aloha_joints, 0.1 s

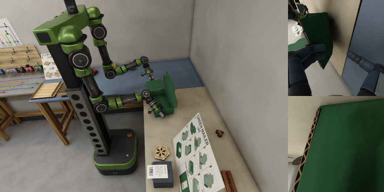R joints -21 -3 92 -51 -70 -55, 563 -137 13, 61 10 -79, -17 98 -1, 7, tips 0 -15 129, 12 10 129, -12 8 130. L joints 22 -5 106 18 -90 -99, 478 220 82, 31 -78 -55, 7 59 -80, 48, tips 0 34 130, 12 -32 131, -12 -32 131. Torso joints 717. Base. Camera 499 -1074 992, -7 77 -63, 100 2 -10
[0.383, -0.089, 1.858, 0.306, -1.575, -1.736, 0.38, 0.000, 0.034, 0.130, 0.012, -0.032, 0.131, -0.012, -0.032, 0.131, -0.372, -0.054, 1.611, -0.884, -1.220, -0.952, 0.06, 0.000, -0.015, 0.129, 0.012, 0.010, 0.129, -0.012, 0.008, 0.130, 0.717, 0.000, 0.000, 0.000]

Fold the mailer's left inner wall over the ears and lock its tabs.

[0.335, -0.126, 1.838, 0.309, -1.498, -1.671, 0.38, 0.000, 0.034, 0.130, 0.012, -0.032, 0.131, -0.012, -0.032, 0.131, -0.370, -0.054, 1.607, -0.881, -1.214, -0.950, 0.00, 0.000, -0.012, 0.128, 0.012, 0.011, 0.129, -0.012, 0.003, 0.127, 0.716, 0.000, 0.000, 0.000]
